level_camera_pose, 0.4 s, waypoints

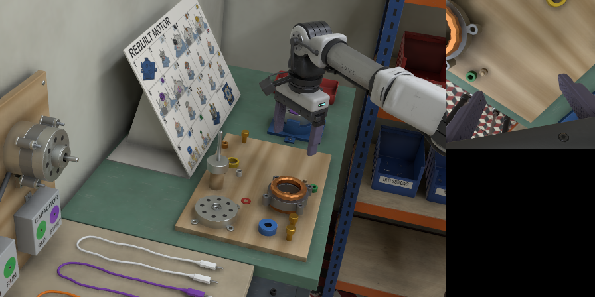R 204 646 1109, 0 100 1, -60 -1 80, 95. Camera 737, 4 53 85, 100 -8 0
R551661527500600501440499580095

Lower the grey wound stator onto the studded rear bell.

R547662500500600501409500542095
